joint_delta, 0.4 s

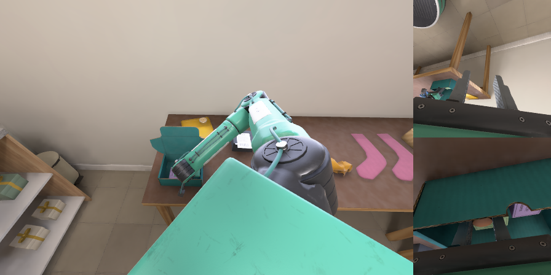R joints 57 58 -104 121 26 -85 133, 435 -348 37, 31 -40 -86, 79 61 1, 31. L joints 53 45 -42 73 93 -90 -71, 678 328 229, 1 -57 -82, 100 1 0, 40. Torso joints 748. Base. Head -52 46. Camera 105 -63 740, 42 -54 -72, -79 -62 0

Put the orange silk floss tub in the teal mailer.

R499499501498503499503515 B500500500
